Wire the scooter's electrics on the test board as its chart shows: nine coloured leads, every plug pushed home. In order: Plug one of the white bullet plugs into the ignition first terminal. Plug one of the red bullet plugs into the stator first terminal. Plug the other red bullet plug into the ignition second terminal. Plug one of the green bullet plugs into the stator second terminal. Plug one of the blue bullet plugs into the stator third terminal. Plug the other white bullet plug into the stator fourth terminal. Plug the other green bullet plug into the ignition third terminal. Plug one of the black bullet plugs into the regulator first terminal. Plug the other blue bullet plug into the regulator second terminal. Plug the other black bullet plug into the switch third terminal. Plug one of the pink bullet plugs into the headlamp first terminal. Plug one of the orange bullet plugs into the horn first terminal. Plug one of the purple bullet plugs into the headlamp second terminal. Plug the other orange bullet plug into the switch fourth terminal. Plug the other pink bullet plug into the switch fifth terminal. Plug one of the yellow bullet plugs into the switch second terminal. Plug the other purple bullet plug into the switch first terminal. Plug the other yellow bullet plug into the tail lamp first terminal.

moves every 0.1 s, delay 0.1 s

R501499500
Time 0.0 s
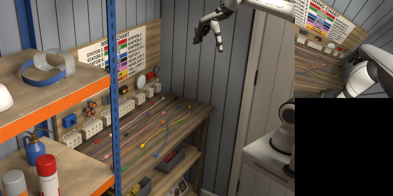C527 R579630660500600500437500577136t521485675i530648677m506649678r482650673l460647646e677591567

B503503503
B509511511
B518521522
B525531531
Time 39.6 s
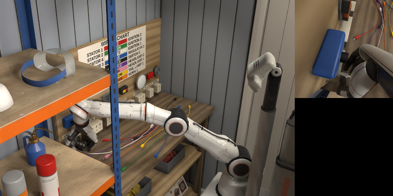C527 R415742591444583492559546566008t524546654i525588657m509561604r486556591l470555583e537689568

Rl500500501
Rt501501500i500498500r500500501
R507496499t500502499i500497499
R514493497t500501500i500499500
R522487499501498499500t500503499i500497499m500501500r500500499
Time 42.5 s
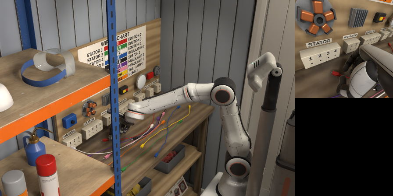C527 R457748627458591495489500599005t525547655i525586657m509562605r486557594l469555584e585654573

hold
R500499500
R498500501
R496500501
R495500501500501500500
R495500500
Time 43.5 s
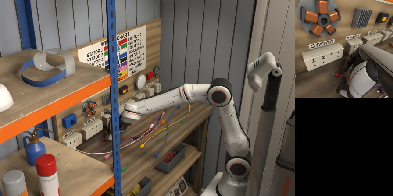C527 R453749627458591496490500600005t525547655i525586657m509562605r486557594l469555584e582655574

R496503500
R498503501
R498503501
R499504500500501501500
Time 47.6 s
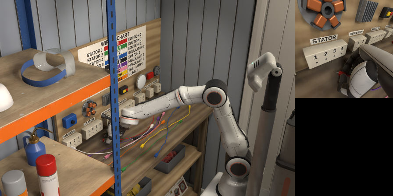C527 R450755627458591497492500600000t525552653i526581656m509562602r486557591l470556582e577657574

Rm500500495r500500496
Rt501508497m500500496r500501496l500501497
Rm500500496r500501496l500501497
R502498499t501510496i501490496m500500496r500501496l500501497
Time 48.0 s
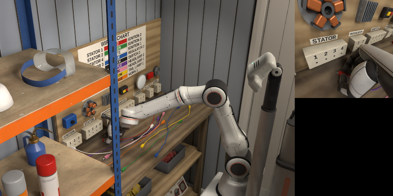C527 R450755627458591497492500600000t525553653i526581656m509561596r486557586l470557578e577657574

R509491493500501500500t502517492i503484492m500501496r500501496l500501497
R515484487499504500500t502519490i503482489m500501497l500501497
R514477481497511500500t502520490i503480489m500502498r499502498
R508476478494518499500t502520490m500502498r499502498
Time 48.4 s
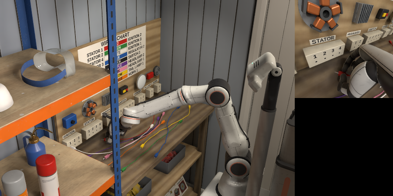C527 R453751624457590498495500600000t525554654i530580656m509562591r486558582l469559574e581655573

R499477478493523499500
R491480480492526500500t506520490i500480488r500502498
R484484482492527500500
R482488485492525501500
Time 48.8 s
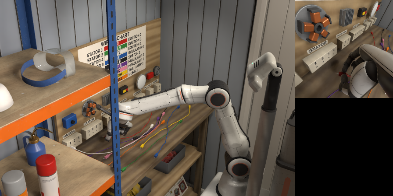C527 R454741615457590503527510596000t521554654i528580657m509564589r486560580l469559572e577657570

R480495490493522502500
R480502496495518502500
R482509503497511502500
R484511507498505502500t508520489i502480487
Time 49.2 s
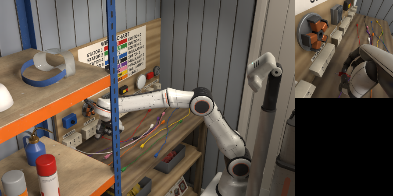C527 R445739611458590509557519580000t522554654i529580657m509564589r486561579l469559572e561665569

R491507506
hold
hold
hold
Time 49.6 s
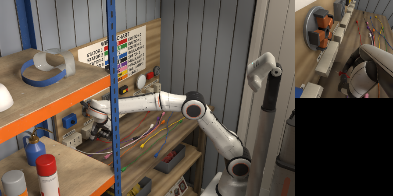C527 R441742613457590510560521577000t524553655i526580657m509564589r486561579l469559572e555669570

hold
hold
hold
R499499502500496501500
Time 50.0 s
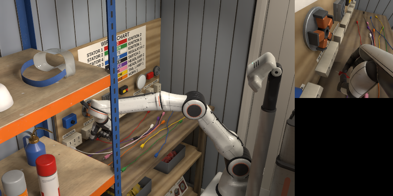C527 R441742613457590510560521577000t525553655i526580657m509564589r486561579l469559572e555669570

R498499504501492501500
R498499505501492501500
R498499504501493502500
R497498504501494502500
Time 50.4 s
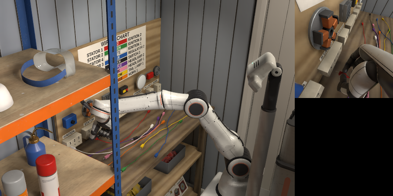C527 R439743614455589506552521583000t525553655i526580657m509564589r486561579l469559572e557668571

R497498504500496501500
R497499503
R497499503
R498499503
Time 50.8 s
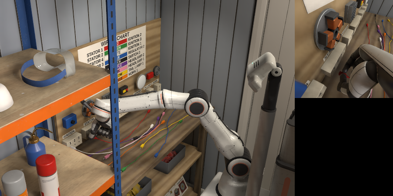C527 R437742615453588504547521586000t525553655i526580657m509564589r486561579l469559572e558667572

R499499503
R499498502
R498498503
R497499503
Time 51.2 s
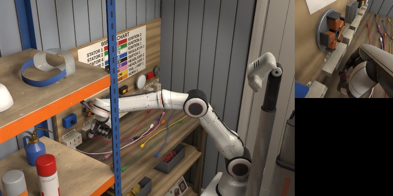C527 R437742616454588504548521585000t525553655i526580657m509564589r486561579l469559572e557668572

R501499500
hold
hold
hold
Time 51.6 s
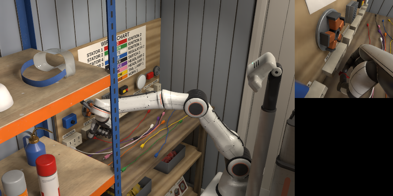C527 R437743616453588504548521585000t526553655i526580657m509564589r486561579l469559572e557668572

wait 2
R504498499
R507498497
R508498496
R507499496t502521488i504481488
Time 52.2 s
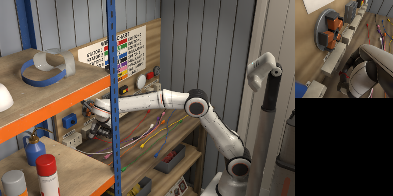C527 R438742615453588504547521585000t526553655i526580657m509564589r486561579l469559572e559667572

hold
R502499499
hold
hold
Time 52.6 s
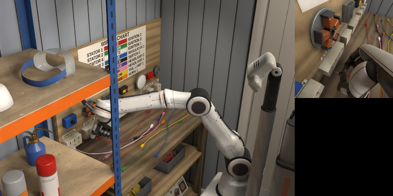C527 R439742614453588504547521585000t525553655i527580657m509564589r486561579l469559572e560666571

hold
R501498501500502499500
R499497502500505499500
R497497502500506499500
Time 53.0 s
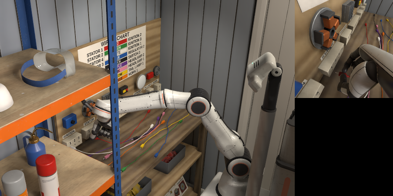C527 R439742614454589505549521585000t525553655i527580657m509564589r486561579l469559572e559666571

R497498502500505499500
R498498502499504499500
R498499502
R497498503
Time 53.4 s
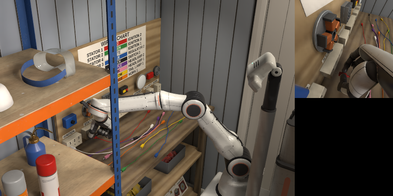C527 R438742615456589508556520581000t525553655i527580657m509564589r486561579l469559572e555670571

R498499503
R499499502
R499499502
R500498501501500501500
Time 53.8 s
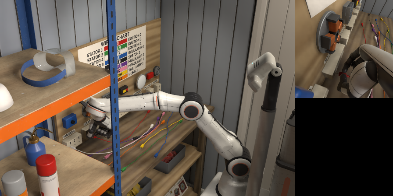C527 R437742616456590508556520580000t525553655i527580657m509564589r486561579l469559572e553671572

hold
R501499500
hold
hold
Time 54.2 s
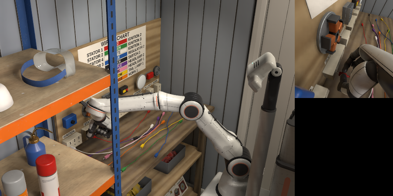C527 R436742617456589508556520580000t525553655i527580657m509564589r486561579l469559572e553671572

R500499501
R499499502
R499499502
hold
